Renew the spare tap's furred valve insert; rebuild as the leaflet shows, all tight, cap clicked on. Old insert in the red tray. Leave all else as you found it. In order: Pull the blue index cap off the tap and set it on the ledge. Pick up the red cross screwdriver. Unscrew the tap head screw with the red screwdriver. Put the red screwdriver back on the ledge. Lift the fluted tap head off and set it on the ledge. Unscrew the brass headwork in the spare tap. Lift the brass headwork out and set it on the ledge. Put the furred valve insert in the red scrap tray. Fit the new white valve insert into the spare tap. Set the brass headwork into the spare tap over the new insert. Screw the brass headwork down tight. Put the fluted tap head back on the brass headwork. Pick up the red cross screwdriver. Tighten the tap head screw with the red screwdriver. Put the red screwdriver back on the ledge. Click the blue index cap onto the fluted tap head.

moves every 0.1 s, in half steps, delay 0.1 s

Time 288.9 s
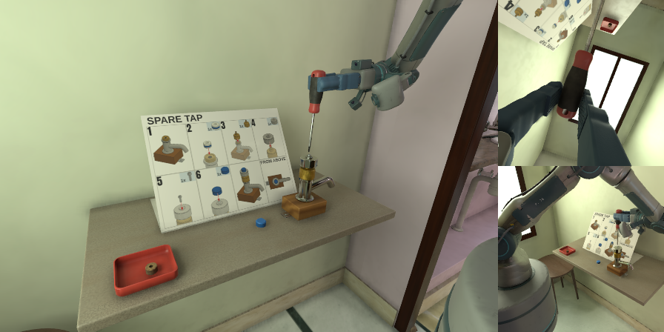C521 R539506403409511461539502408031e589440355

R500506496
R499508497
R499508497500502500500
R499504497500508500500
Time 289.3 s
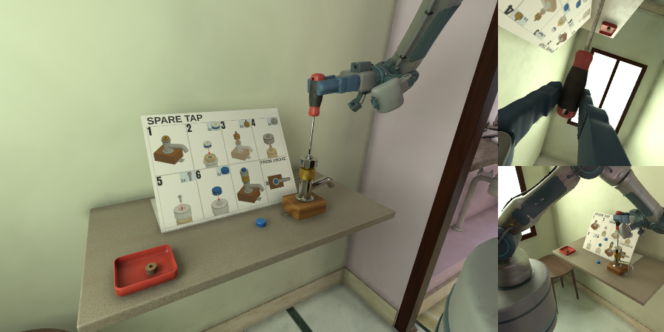C521 R539508403409513461539503408031e589440355

R496504498501516498500
R493502501501532498500
R492502503501548498500
R492500504501560498500
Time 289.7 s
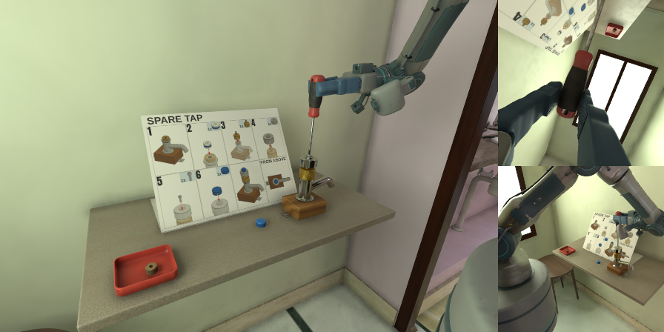C521 R538509403405512473528503404031e590436352

R492500506500568498500
R493500509498572498500
R496500510498572498500
R498500510498570498500
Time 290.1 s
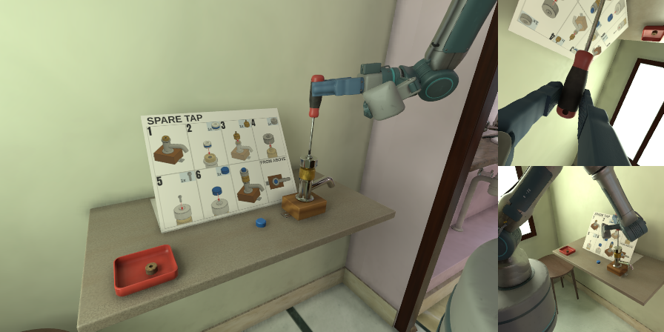C521 R536509404403512520480503402031e591423340

R497500511498570499500
R499500512497570497500
R499500510498570497500
R500500510499570498500
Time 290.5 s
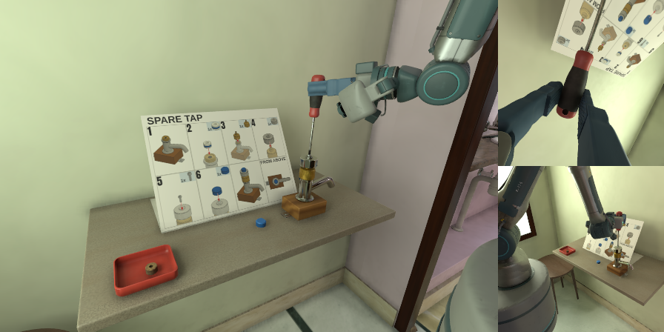C521 R535509407425512566434503425031e582414330

R503500511499568499500
R506500509499566502500
R507500508499566502500
R508498508499568502500
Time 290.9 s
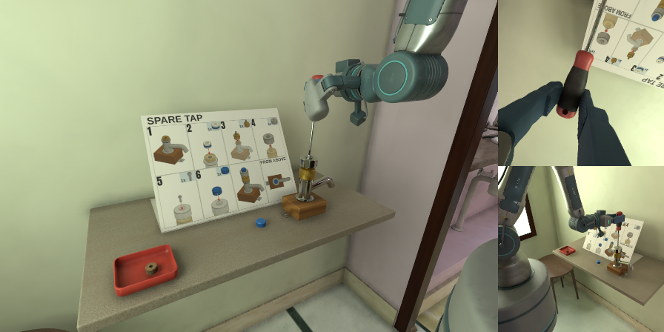C521 R536509410466513593406503465032e565411323

R508500508500568500500
R509498505500568500500
R510498506500570502500
R510500503500572502500
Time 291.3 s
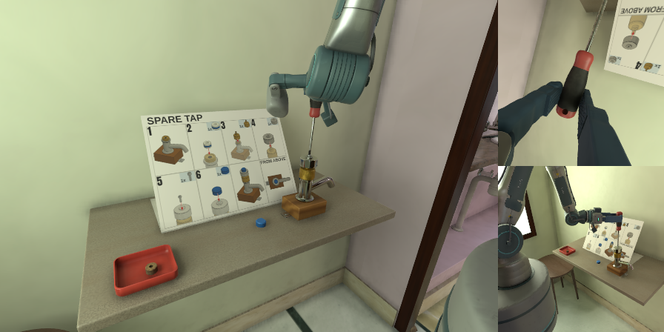C521 R538509412514513598401504514032e548413319

R511500504502572502500
R511500502503572501500
R514500501501572502500
R514500500501572502500
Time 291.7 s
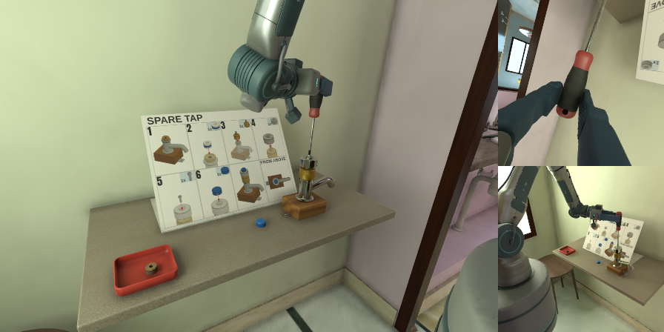C521 R540509413561513578421504561032e534422323

R517500498501570501500
R517502496503566500500
R515502495502560501500
R512502494502546501500
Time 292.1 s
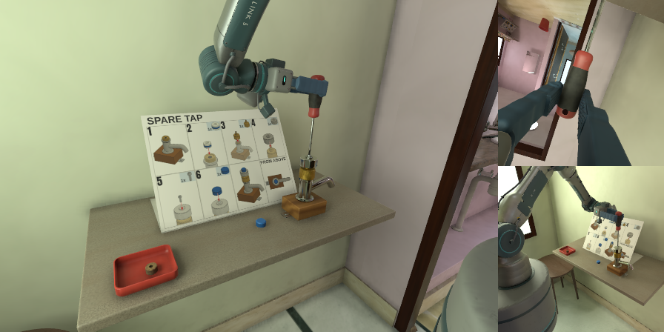C521 R542508413592513538462504592032e527436335

R510502495502530501500
R507498496502514499500
R504492499500506498500
R504484499
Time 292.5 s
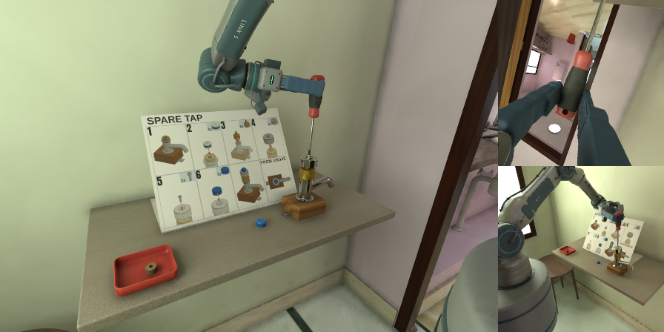C521 R543508413598514514485503599032e526445342

R506478499
R504480499502494500500
R500488500502486500500
R496494501500470500500
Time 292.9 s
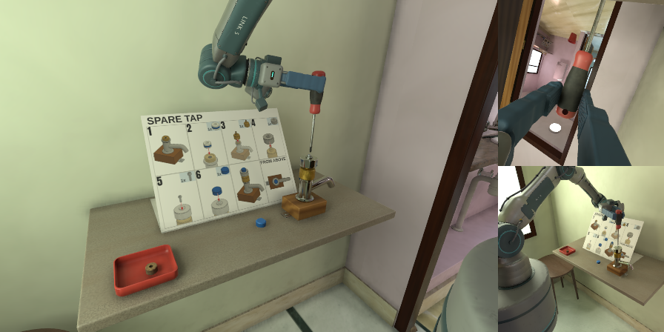C521 R543506413598513515485503599032e527444341

R494496501500452500500
R492494500502434501500
R489494500502422501500
R488496498499418502500
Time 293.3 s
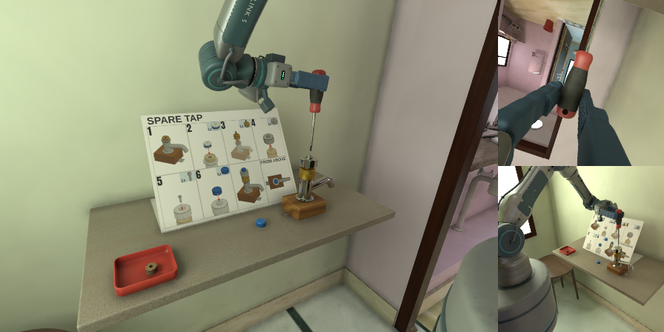C521 R542505414588512545454502589032e529432332

R488498496497416500500
R489498494497416500500
R491498494500418500500
R492498493500422500500
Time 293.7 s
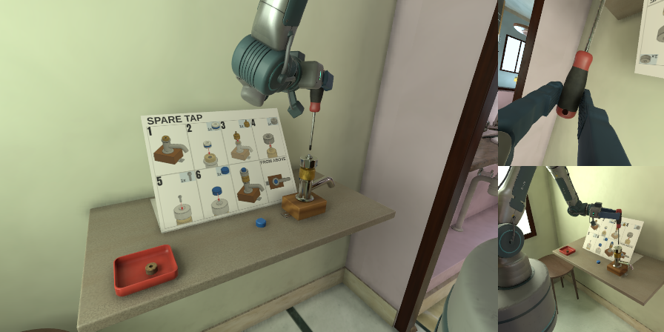C521 R539505413546513588411503546032e540416319

R495500491500426500500
R496498490500430500500
R498496490500432500500
R499496492502434500500
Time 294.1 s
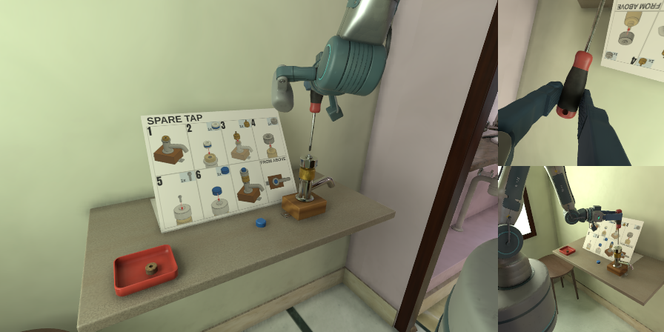C521 R537506411495513599400503494032e555409317

R500496492502434500500
R501496492502434501500
R502494490503432499500
R502494489503430499500
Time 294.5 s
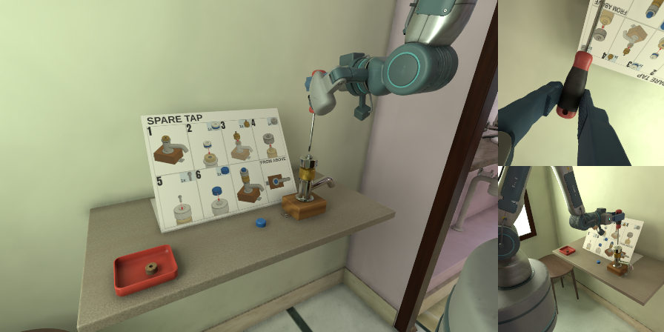C521 R535506408450514586414502449032e572409321

R504496488502426501500
R507496490501422501500
R508496491503418500500
R509496491503414501500
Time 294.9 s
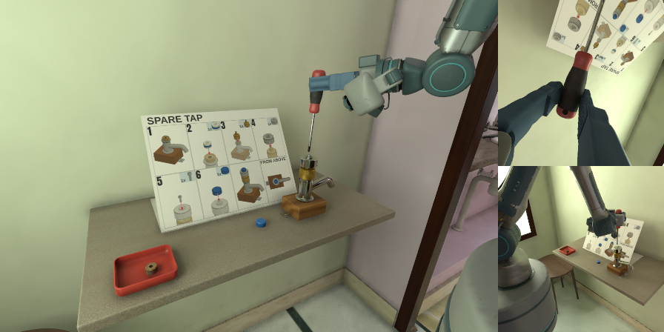C521 R536506405414514549451502413032e586414330

R509496488503414501500
R512496490502418502500
R512496492502428502500
R509496495502444502500
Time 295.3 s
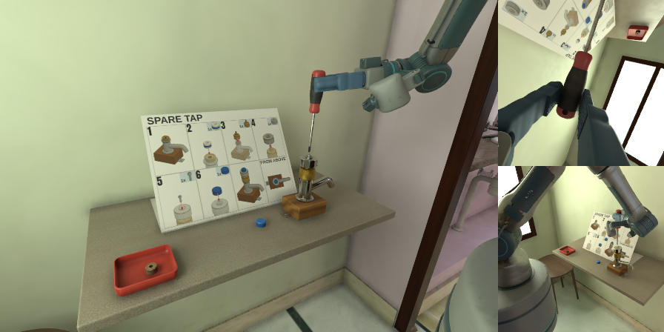C521 R538506403401514491509502400032e591428345

R503496497501462502500
R501496496501478503500
hold
hold
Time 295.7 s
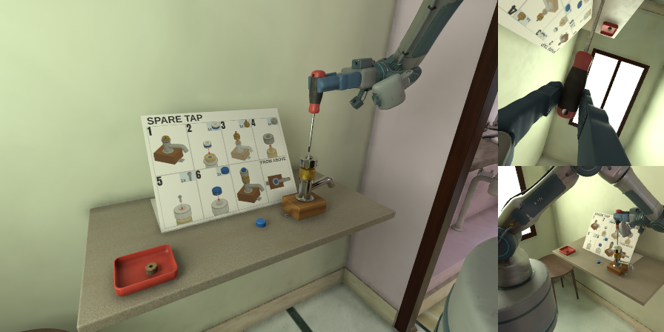C521 R539507403409514462539502408031e589438354

hold
hold
hold
hold
hold
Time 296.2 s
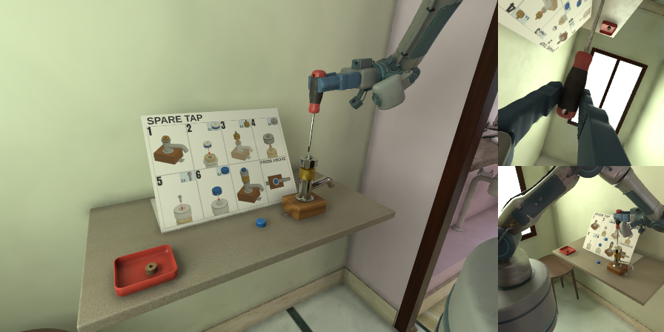C521 R540506403409513461539502408031e589439354

R498502495502500496500
R497506496504500495500
R497508496504500495500
R497508496
R498508495
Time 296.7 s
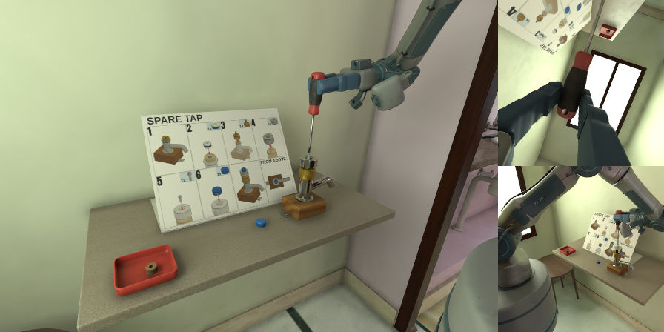C521 R539508403409516462539503408031e589439354

R499506497
R499504497500506500500
R498504499500516500500
R494504499501534498500
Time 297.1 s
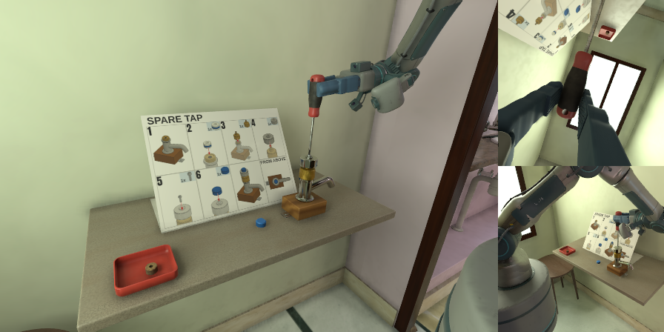C521 R539509403409516463538503408031e589439354

R490502502501548498500
R492500506501560498500
R492500508499568498500
R495500509498572498500
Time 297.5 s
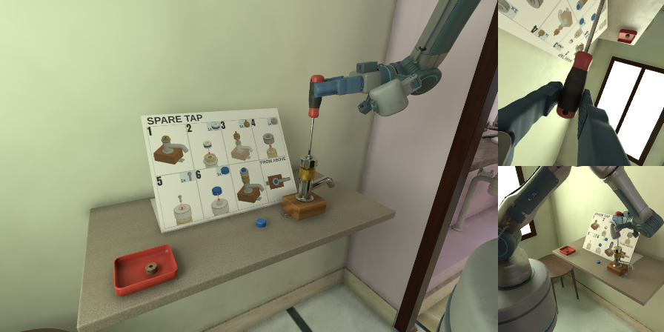C521 R537509403401516493507503400031e591429346

R496500508500572498500
R498500510500570498500
R497500511498570499500
R499500512497570499500
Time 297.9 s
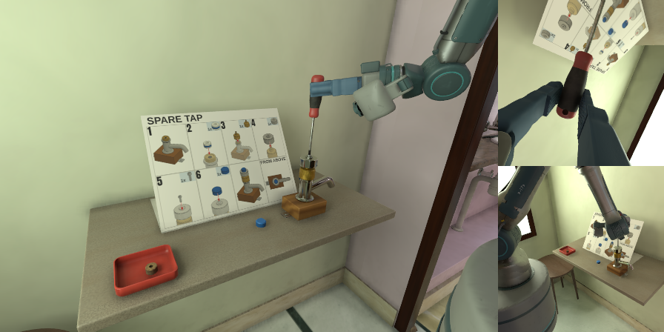C521 R536509405411515544456503410032e587417333

R499500510499570498500
R500500510499568498500
R504500510497566500500
R506500509497566500500
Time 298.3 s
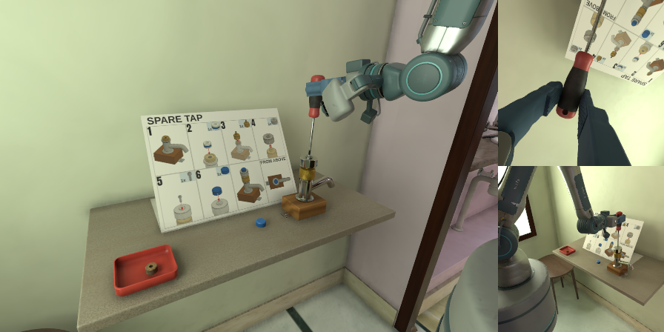C521 R535509408444515582418504443032e574411325

R507500508497566501500
R506500507500566500500
R508498507500568500500
R509498506500570502500
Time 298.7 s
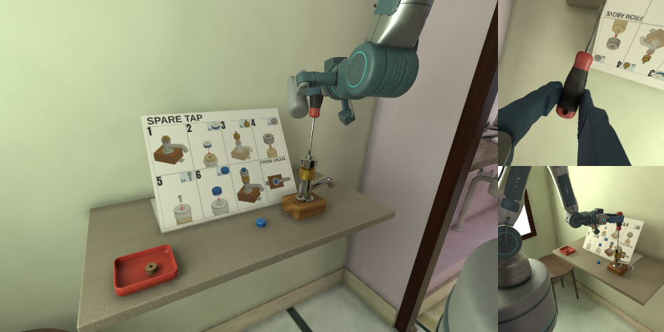C521 R536509411488516598401504487032e557410319

R510498506500570502500
R510500505500572502500
R511500504500572502500
R513500502503572501500
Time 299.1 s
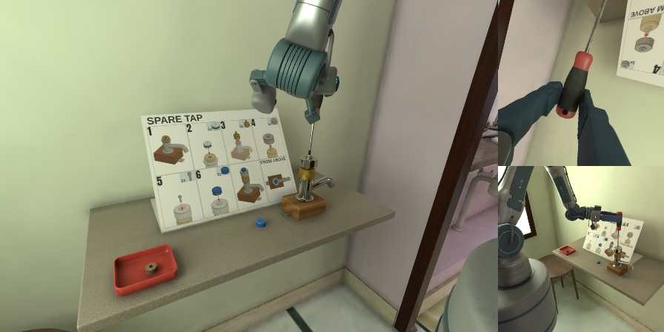C521 R539509413537517591407504537032e542415319

R513500500503572501500
R514500500501572502500
R516500499501570501500
R517502496502566501500
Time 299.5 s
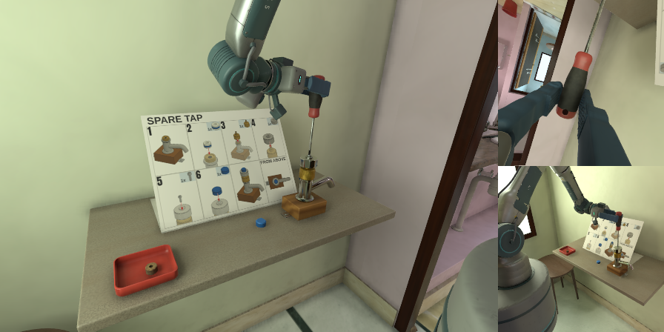C521 R541509414578516560439504579032e530427328

R515502495502560501500
R512502495500548500500
R510502495500532500500
R507500496502516499500
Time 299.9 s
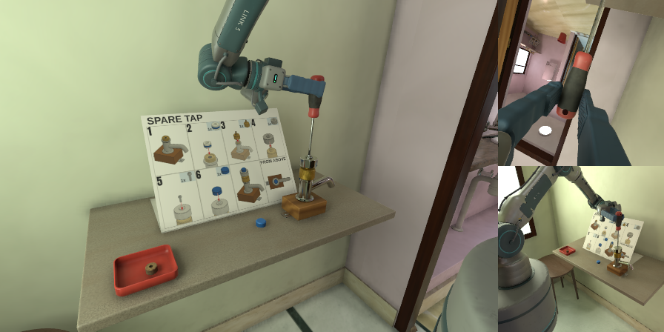C521 R542509413596517521478504598032e526442339

R507494495
R506486499500502498500
R506478499
R504478499500496500500
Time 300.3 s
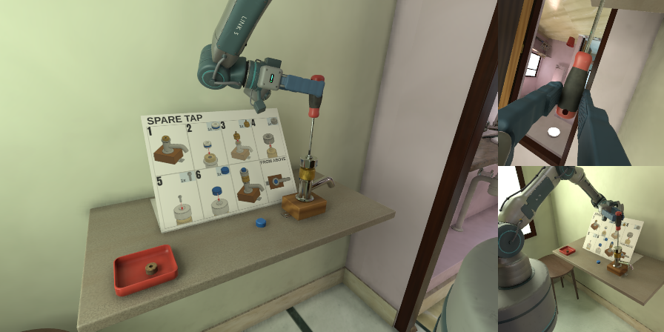C521 R543508413598517514485503599032e527444341

R500488500500488500500
R498494500500472500500
R494496501500454500500
R492494500502436501500
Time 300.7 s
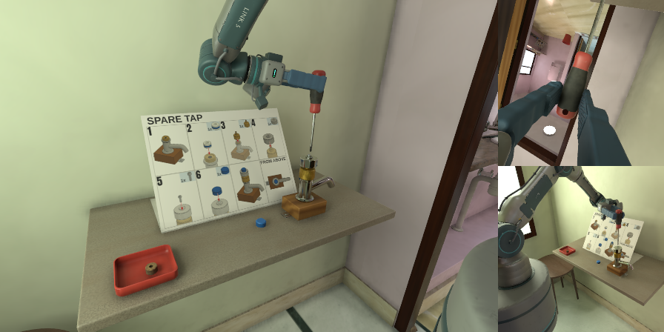C521 R543506413596516523476504597032e527439338

R489494500502424501500
R488496498500416500500
R488498496499416502500
R489498494499416501500
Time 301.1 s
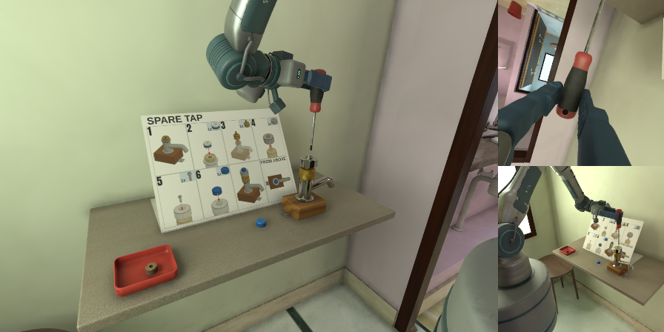C521 R540506413571515568431503572032e533423324

R491498494498418501500
R494498492500420500500
R495498491500426500500
R496498491500430500500
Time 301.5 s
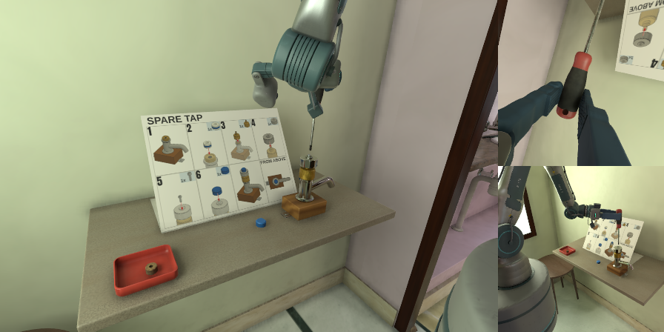C521 R538506412521516596402503521031e548411316

R496496492500432500500
R499496492502432500500
R500496490502434500500
R501496490502434501500
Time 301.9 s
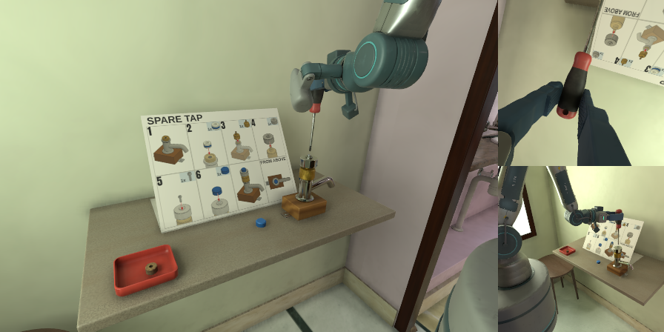C521 R536507409472517595404503472031e564407317

R502494492503434499500
R502494492503430499500
R505494491503426500500
R507496490501422501500
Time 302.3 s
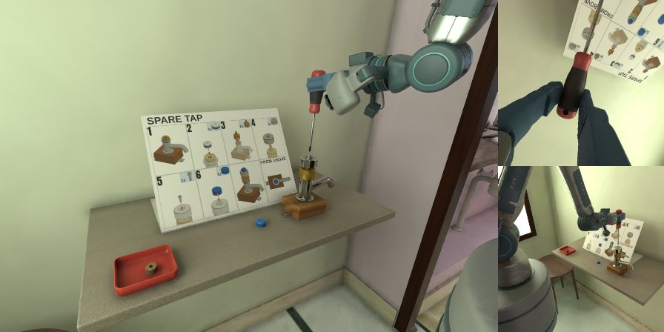C521 R535507407432517571428503431031e579409323

R509496488503418500500
R508496489503416501500
R509496490503414501500
R511496492502418502500
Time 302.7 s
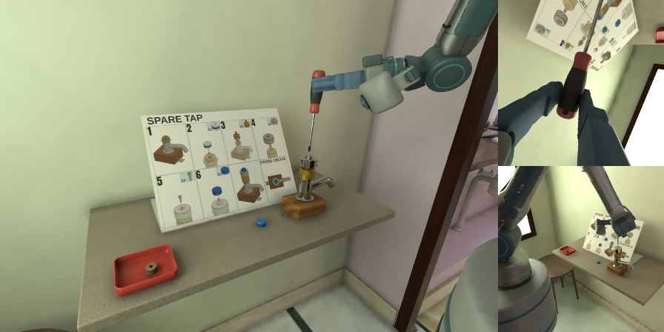C521 R537507404404517522478503403031e590419336

R512498493502426502500
R509496493502440502500
R505496495501460502500
R501496496501478503500
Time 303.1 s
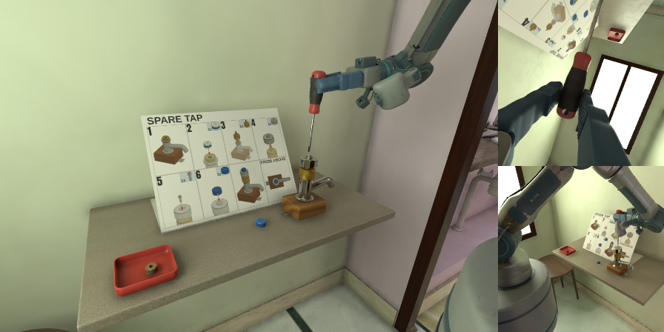C521 R539507403406518471530502405031e590434351

R502496496
hold
hold
R499496497500500500500
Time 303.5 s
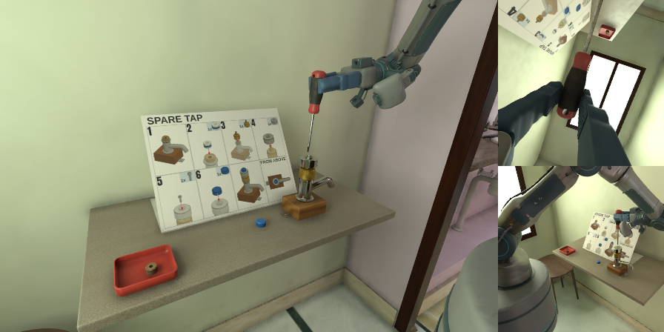C521 R540507403409517462539503408031e589438354

hold
hold
hold
hold
R497502496499500497500
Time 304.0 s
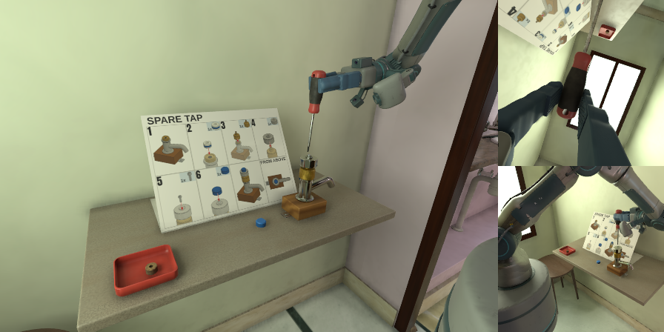C521 R540507403409517462539503408031e589438354

R497506496498500495500
R497508497500500496500
R499506497
R499506497
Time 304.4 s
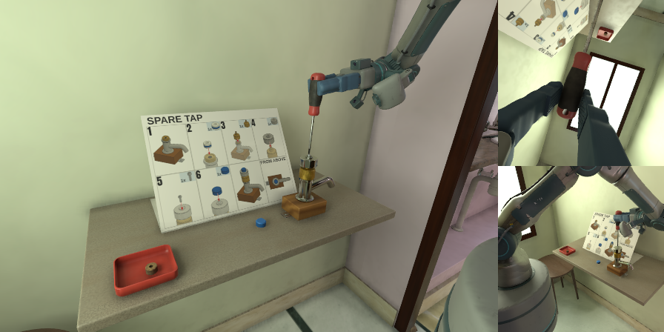C521 R540509403410519462539501408031e589438354

R499506497501502498500
R499504497501508498500
R496504498500516500500
R494504500500532500500
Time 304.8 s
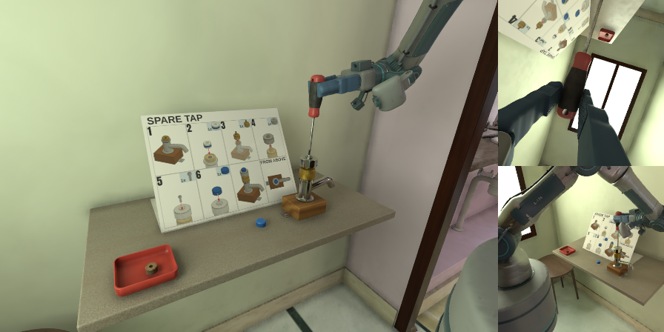C521 R539509403408519465536501407031e589438354

R491502501500548500500
R493500504501560498500
R493500507498568498500
R493500507498572498500
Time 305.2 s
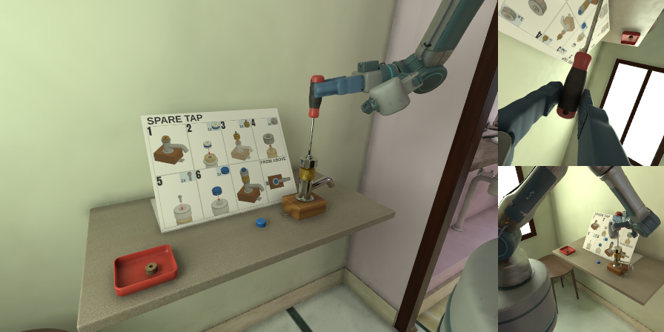C521 R537510403402518500501502400031e591428345

R494500508498572498500
R496500509498570498500
R497500509497570499500
R500500509499570498500
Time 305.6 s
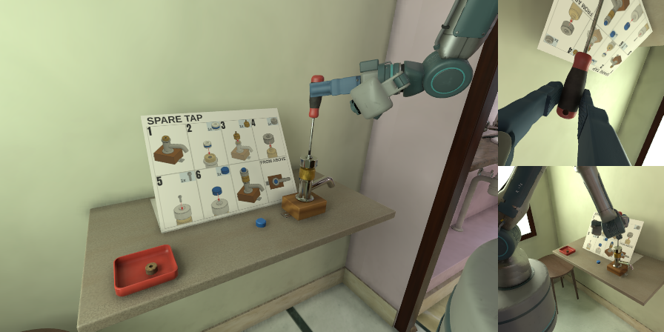C521 R536510406415517550450501413032e587416332

R499500510496570498500
R501500510496568498500
R502500507497566500500
R504498508500564500500
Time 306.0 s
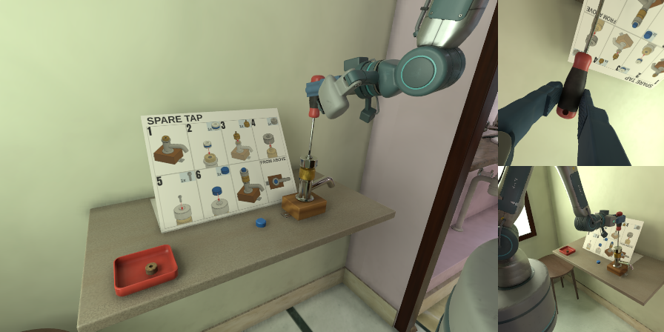C521 R536510408450519584414501449032e574409323

R504498509500564500500
R505498509499566502500
R506498508499568502500
R507498507500570502500
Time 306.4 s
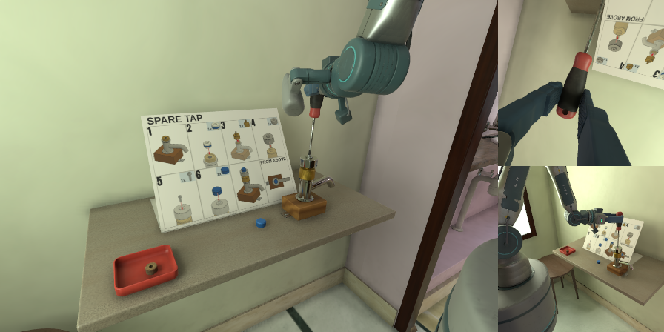C521 R537510411494519598400502494032e558409318

R508498506500570502500
R509498505502570502500
R509500504502572501500
R510500503501574502500
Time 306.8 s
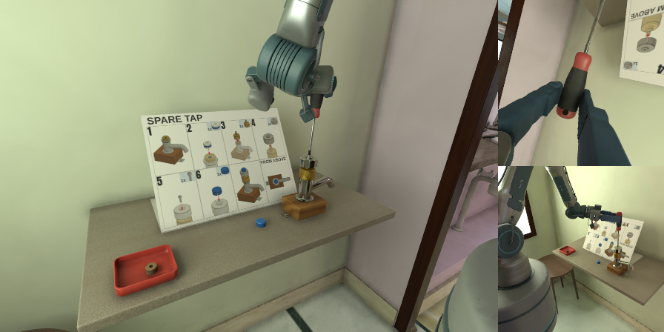C521 R539509413543519588410502543032e542414318

R511500503501572502500
R514500502501572502500
R516500499503572500500
R515500497503568500500
